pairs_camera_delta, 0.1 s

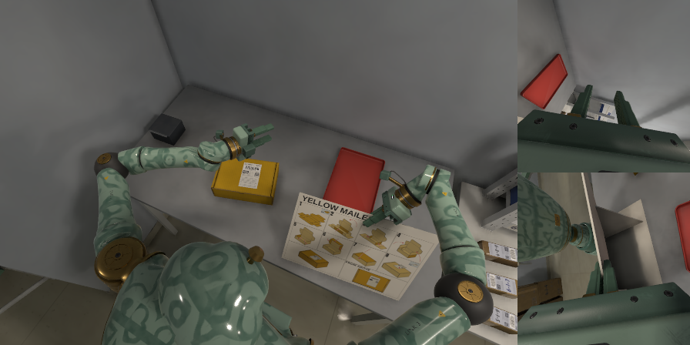R 333 150 813, -58 60 55, 32 -44 84, 3. L 30 -127 857, 84 -38 39, 11 -59 -80, 40. Base. Camera 1029, -4 -51 -86

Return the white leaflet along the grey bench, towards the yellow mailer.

R: position x=+0 y=+1 z=+0 rotation rx=-0.1 ry=-0.3 rz=-0.4 grip=+40 | L: position x=+0 y=+0 z=+0 | base forward=+0 left=+0 turn_left=+0.0
